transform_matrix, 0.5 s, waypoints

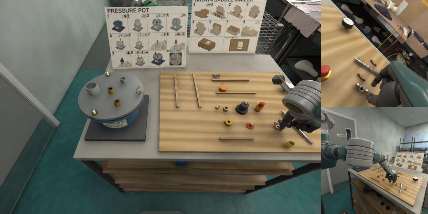R 416 -475 56, -1 0 -100, 20 -98 0, 7, tips 15 31 124, 15 62 125, 7 43 75, -10 40 66, -21 39 60. Base. Head 0 52. Camera 127 -5 538, 62 0 -79, 0 -100 0
matrix: 0.980 0.200 -0.010 0.416 0.200 -0.980 -0.002 -0.475 -0.010 0.000 -1.000 0.056; gripper: 0.007; thumb: 0.015 0.031 0.124; index: 0.015 0.062 0.125; middle: 0.007 0.043 0.075; ring: -0.010 0.040 0.066; little: -0.021 0.039 0.060
base: 0.000 0.000 0.000
head: 0.000 0.901

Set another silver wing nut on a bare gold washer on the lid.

matrix: 0.976 0.216 -0.003 0.419 0.216 -0.976 0.008 -0.474 -0.002 -0.009 -1.000 0.032; index: 0.015 0.062 0.126; ring: -0.010 0.040 0.067
